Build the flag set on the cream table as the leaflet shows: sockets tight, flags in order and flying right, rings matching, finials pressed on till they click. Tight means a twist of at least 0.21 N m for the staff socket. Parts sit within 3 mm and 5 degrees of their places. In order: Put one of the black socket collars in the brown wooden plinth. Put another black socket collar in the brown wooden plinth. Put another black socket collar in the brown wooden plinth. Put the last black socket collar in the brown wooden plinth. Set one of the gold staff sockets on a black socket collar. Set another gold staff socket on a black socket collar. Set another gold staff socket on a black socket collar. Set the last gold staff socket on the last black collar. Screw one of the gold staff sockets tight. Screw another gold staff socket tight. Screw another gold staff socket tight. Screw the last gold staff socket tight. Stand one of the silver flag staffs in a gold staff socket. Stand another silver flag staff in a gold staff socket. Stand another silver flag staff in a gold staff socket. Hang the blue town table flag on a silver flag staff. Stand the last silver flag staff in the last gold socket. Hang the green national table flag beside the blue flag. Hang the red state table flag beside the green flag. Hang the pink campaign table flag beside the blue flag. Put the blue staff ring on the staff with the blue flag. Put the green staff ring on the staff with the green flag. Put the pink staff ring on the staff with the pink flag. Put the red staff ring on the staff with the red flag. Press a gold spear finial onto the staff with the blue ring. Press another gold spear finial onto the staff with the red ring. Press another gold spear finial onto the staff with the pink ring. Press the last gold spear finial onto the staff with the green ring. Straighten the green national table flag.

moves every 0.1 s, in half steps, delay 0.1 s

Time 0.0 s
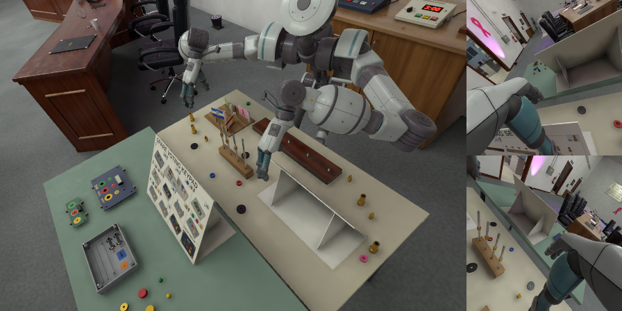C547 R435681518500600501447501415119t521486652i530630654m506630655e415687631 L510686410501600500553499585119t522514652i530370654m506370654e629677421

hold
R500498500 L500498500
R500490500e500488503 L500490500e493506502
R500480500e501476504 L500480500e489508503
R500472503e503468506 L501470501e489498506
R501466501e503464506 L501464501e489488506
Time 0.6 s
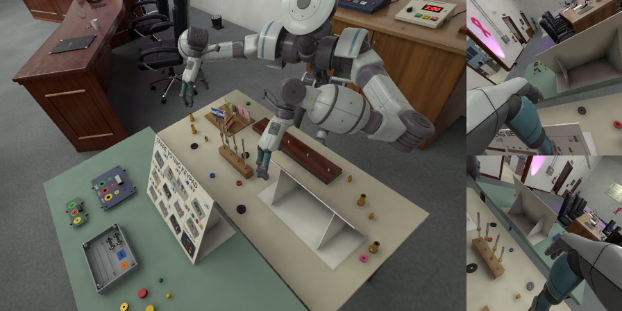C547 R435678518500600501447501415119t521486652i530630654m506630655e415685631 L510684410501600500553499585119t522514652i530370654m506370654e628677422

R501458501e501460501 L500456500e487482507
R500450500e501458496 L500452500e487476507
R500442500499500501500e500458492 L500444500e487470507
R500446500e500456494 L500446500e489468506
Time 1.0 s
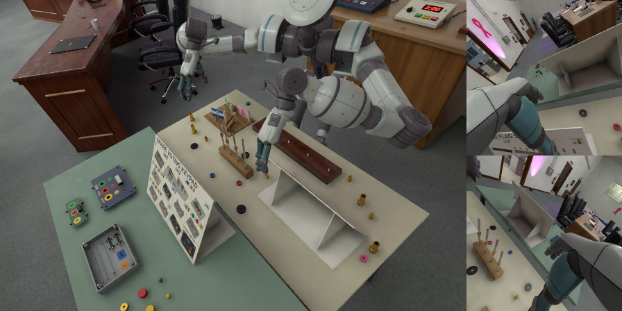C547 R435669518500600501447501415119t521486652i530630654m506630655e416676631 L510675410501600500553499585119t522514652i530370654m506370654e625673423

R500458500e501460499 L500458500e492470506
R500462500e501462499 L500462500497500500500e494472506
R501462499e501464499 L500460500e497470506
R500458500e501462499 L500458500e494468506
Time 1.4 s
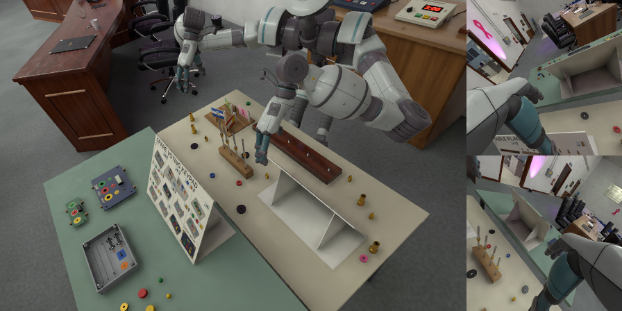C547 R435659518499600500447500415119t521486652i530630654m506630655e416668630 L510665410501600500553500585119t522514652i530370654m506370654e623667424

R500458500e501460501 L500458500e494466506
R500460500e503460503 L499460501e496468507
R500458500e503458503 L500458500e496464507
R500452500e503454503 L500452500e496460507
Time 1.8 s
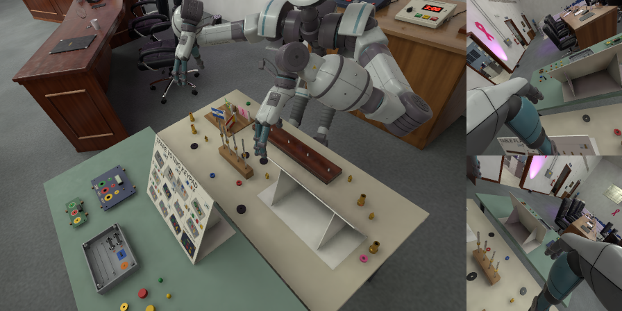C547 R435651518500600500447500415119t521486652i530630654m506630655e416660630 L510656410501600499553500585119t522514652i530370654m506370654e622660426

R500450500e503452503 L500450500e496458507
R500450500e503452503 L500450500e497458509
R500450500e504450504 L500450500e497458509
R500450500e504450507 L500450500e499456510
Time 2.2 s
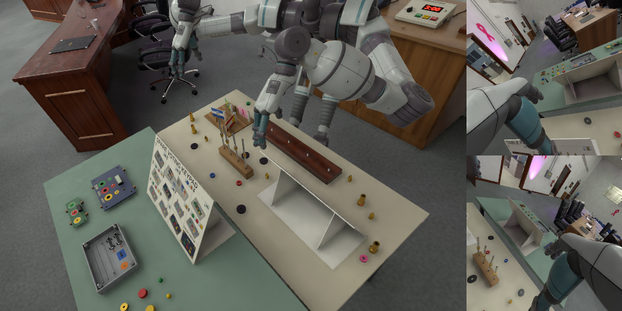C547 R435640518500600500447500415119t521486652i530630654m506630655e417649630 L510645410501600499553501585119t522514652i530370654m506370654e621651427

R501452501499500501500e506450508 L500450503499500501500e500456511
R501450501e506450506 L500448503e500454511
R501450501e506450506 L501450501e499456513
R500454500e507450507 L501452499e500454514
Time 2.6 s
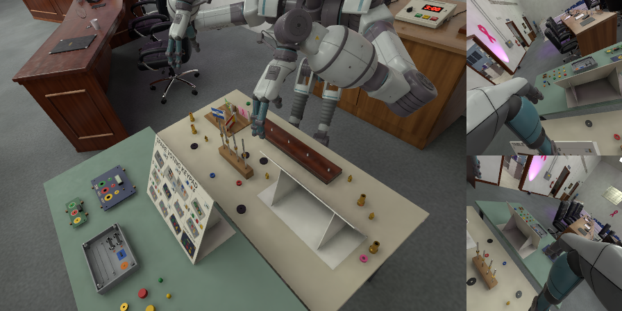C547 R435630518499600500447499415119t521486652i530630654m506630655e418639631 L510634410500600499553501585119t522514652i530370654m506370654e621642430

R500454500e507448510 L500456500e502454516
R501456501e509450511 L500456500e503454517
R501456501e510452510 L501456501e502456518
R500458500e510452510 L501458501e502458521
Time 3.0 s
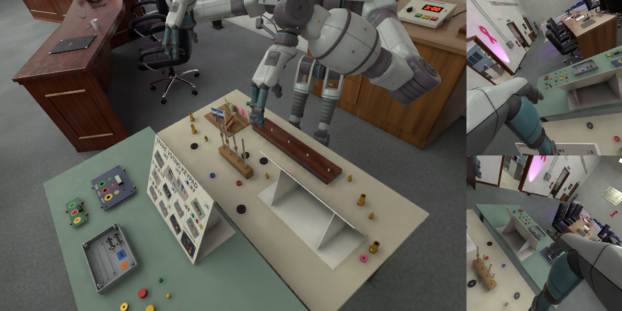C547 R435620518499600500447499415119t521486652i530630654m506630655e419628632 L510624410500600499553501585119t522514652i530370654m506370654e621632433

R500460500e511454511 L499462501e502460524
R500464500e513456513 L499466499e502460527
R499470499e516458512 L499472499e503464531
R499478499500500500500e516462512 L500482500e503470531
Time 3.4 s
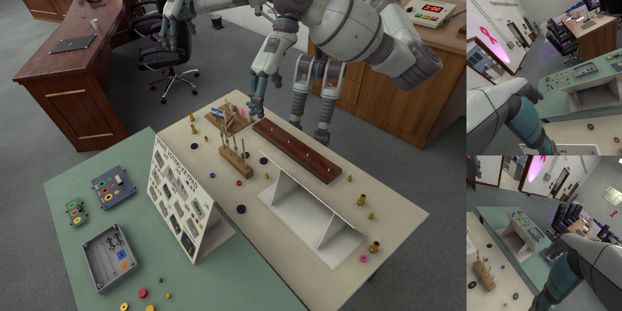C547 R435611518499600500447499415119t521486652i530630654m506630655e422618634 L510616410500600499553501585119t522514652i530370654m506370654e621623438

R499488499501500499500e511474508 L499494499501500499500e499486524
R499500496e506490503 L499506496e493504516
R497508494 L499512496501500499500e492514506
hold
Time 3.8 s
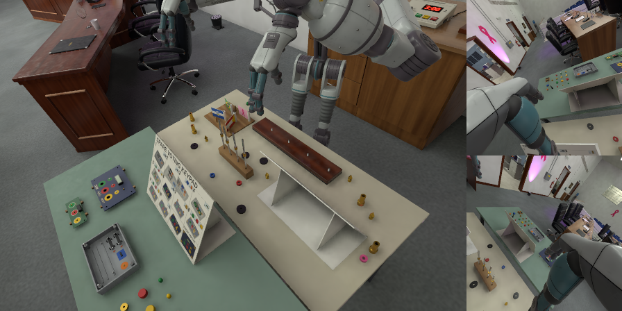C547 R435609518500600501447501415119t521486652i530630654m506630655e424612636 L510615410501600500553500585119t522514652i530370654m506370654e621620443

hold
hold
R501494504500500500500
B500501502
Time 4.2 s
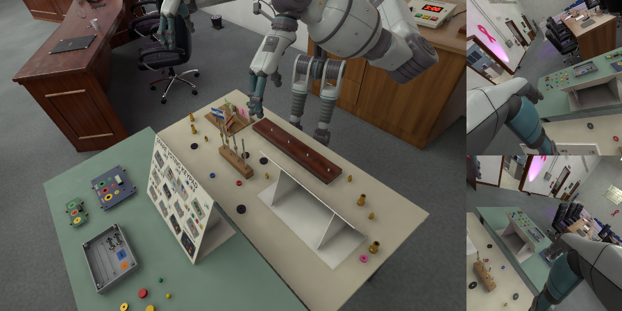C547 R434609517500600501447501415119t521486652i530630654m506630655e424613636 L510615409501600500553499585119t522514652i530370654m506370654e620621443

R500498500 L499498499 B500503511
B499507523
B498512537
B498516548
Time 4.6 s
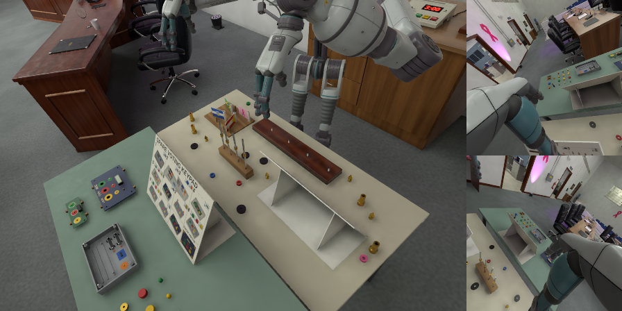C547 R437610513501600501449501414119t521486652i530630654m506630655e424613630 L516615407502600500550499587119t522514652i530370654m506370654e626620444

B498519558
B497521566
L500498500501500501500 B496522573
B496523577
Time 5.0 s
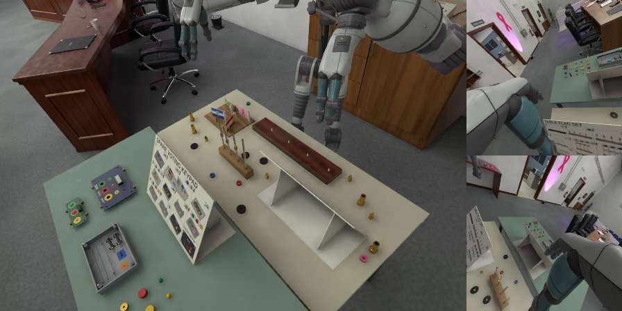C547 R460609486500600501464501407119t521486652i530630654m506630655e427613600 L555615394501600500535500594119t522514652i530370654m506370654e657620449

L501496504 B496524578
B497524577
B497523573
B497522568
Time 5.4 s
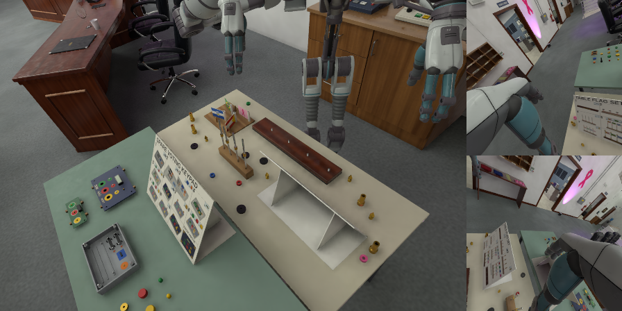C547 R496609456500600501486501401119t521486652i530630654m506630655e438613559 L609615389501600501513499599119t522514652i530370654m506370654e696621465

L496498501 B497519560
B498516551
B498512540
B499508527
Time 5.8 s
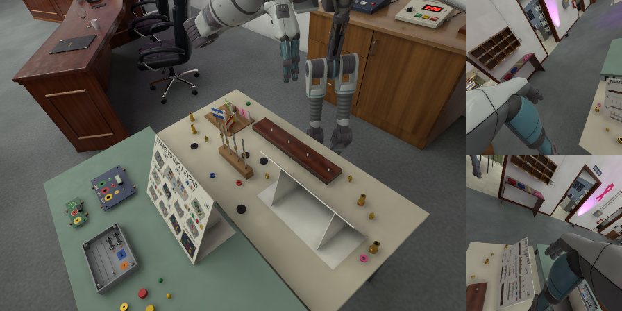C547 R530609439499600501504501400119t521486652i530630654m506630655e454613529 L654615393500600501495499600119t522514652i530370654m506370654e725621484

B500504514
hold
hold
hold
